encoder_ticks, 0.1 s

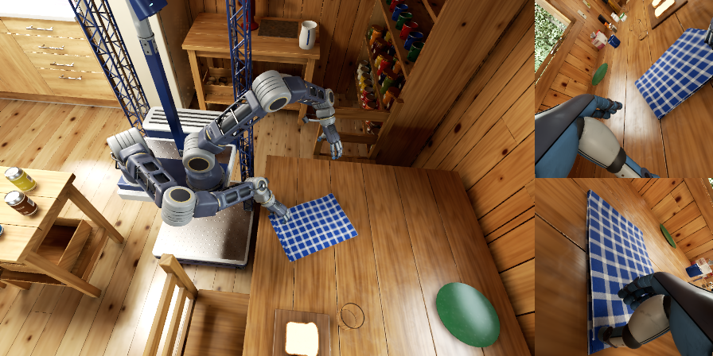R joints -42 84 66 98 -129 56 86, 273 458 28, 0 0 -100, 30 96 0, 46, tips 12 10 104, 18 69 105, 3 69 105, -10 69 102. L joints 101 42 -29 90 63 69 -123, 29 641 222, 0 0 -100, -82 -57 0, 81, tips 13 18 99, 17 -94 102, 4 -97 101, -10 -97 98. Torso joints 526. Camera 866 434 1116, -59 -3 -81, -9 100 2
1573,3007,2800,3165,582,2686,3031,46,12,10,104,18,69,105,3,69,105,-10,69,102,3198,2527,1718,3075,2762,2831,651,81,13,18,99,17,-94,102,4,-97,101,-10,-97,98,526

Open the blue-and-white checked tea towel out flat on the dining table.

1570,3017,2791,3162,568,2679,3038,46,12,10,104,18,68,105,3,69,105,-10,69,102,3198,2527,1718,3075,2762,2831,652,80,13,18,99,18,-98,100,4,-97,102,-10,-97,98,526
